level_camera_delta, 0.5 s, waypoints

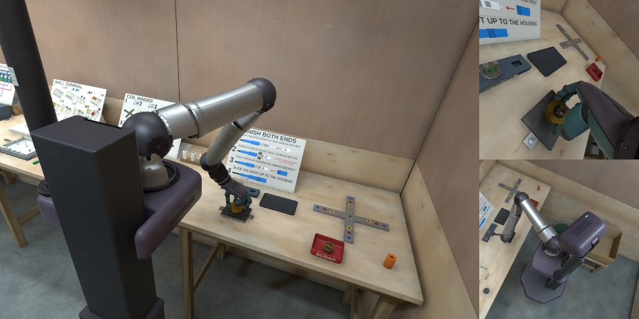R 37 741 914, 0 100 1, 100 0 -7, 45, tips 9 17 124, 26 75 125, 7 79 125, -10 43 56, -22 42 51. Base. Camera 786, 3 50 87, 100 -7 0

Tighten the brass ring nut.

R499500499500514501485t518532491i496484496m499482495r500500499l500500500 B500500500
